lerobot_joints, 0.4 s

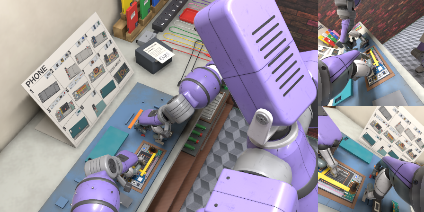R joints 79 44 -82 126 25 -85 83, 439 -98 44, -3 1 -100, 100 -4 -3, 16, tips 17 25 106, 17 68 108, 6 44 74, -10 40 66. L joints 93 45 -92 104 94 -47 -40, 427 63 28, 0 1 -100, 0 100 1, 0, tips 33 -78 94, 29 -111 121, 5 -40 64, -10 -38 59. Torso joints 445. Base. Camera 91 491 1057, 29 -56 -78, -88 -47 0
{"right_j1.pos": 79.1, "right_j2.pos": 44.2, "right_j3.pos": -81.6, "right_j4.pos": 125.6, "right_j5.pos": 25.1, "right_j6.pos": -85.5, "right_j7.pos": 82.9, "right_grip.pos": 16, "right_thumb_x.pos": 17.4, "right_thumb_y.pos": 25.4, "right_thumb_z.pos": 106.1, "right_index_x.pos": 17.4, "right_index_y.pos": 68.2, "right_index_z.pos": 107.6, "right_middle_x.pos": 6.4, "right_middle_y.pos": 43.7, "right_middle_z.pos": 74.3, "right_ring_x.pos": -9.9, "right_ring_y.pos": 40.4, "right_ring_z.pos": 66.1, "left_j1.pos": 92.6, "left_j2.pos": 45.4, "left_j3.pos": -92.0, "left_j4.pos": 103.7, "left_j5.pos": 93.7, "left_j6.pos": -46.5, "left_j7.pos": -40.4, "left_grip.pos": 0, "left_thumb_x.pos": 32.8, "left_thumb_y.pos": -77.9, "left_thumb_z.pos": 94.2, "left_index_x.pos": 29.1, "left_index_y.pos": -110.6, "left_index_z.pos": 121.2, "left_middle_x.pos": 5.3, "left_middle_y.pos": -40.5, "left_middle_z.pos": 63.5, "left_ring_x.pos": -9.8, "left_ring_y.pos": -37.6, "left_ring_z.pos": 59.1, "t1.pos": 444.6, "forward.pos": 0.0, "left.pos": 0.0, "turn_left.pos": 0.0}

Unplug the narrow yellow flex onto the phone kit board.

{"right_j1.pos": 76.2, "right_j2.pos": 35.9, "right_j3.pos": -85.2, "right_j4.pos": 129.2, "right_j5.pos": 17.9, "right_j6.pos": -96.6, "right_j7.pos": 90.1, "right_grip.pos": 16, "right_thumb_x.pos": 17.4, "right_thumb_y.pos": 25.4, "right_thumb_z.pos": 106.1, "right_index_x.pos": 17.5, "right_index_y.pos": 68.3, "right_index_z.pos": 107.6, "right_middle_x.pos": 5.7, "right_middle_y.pos": 43.1, "right_middle_z.pos": 73.7, "right_ring_x.pos": -9.9, "right_ring_y.pos": 40.2, "right_ring_z.pos": 65.6, "left_j1.pos": 92.8, "left_j2.pos": 44.7, "left_j3.pos": -92.9, "left_j4.pos": 103.5, "left_j5.pos": 92.0, "left_j6.pos": -46.8, "left_j7.pos": -39.0, "left_grip.pos": 0, "left_thumb_x.pos": 32.8, "left_thumb_y.pos": -78.4, "left_thumb_z.pos": 93.9, "left_index_x.pos": 28.0, "left_index_y.pos": -109.1, "left_index_z.pos": 121.9, "left_middle_x.pos": 5.3, "left_middle_y.pos": -40.5, "left_middle_z.pos": 63.5, "left_ring_x.pos": -9.9, "left_ring_y.pos": -37.6, "left_ring_z.pos": 59.0, "t1.pos": 444.8, "forward.pos": 0.1, "left.pos": -0.1, "turn_left.pos": 0.0}
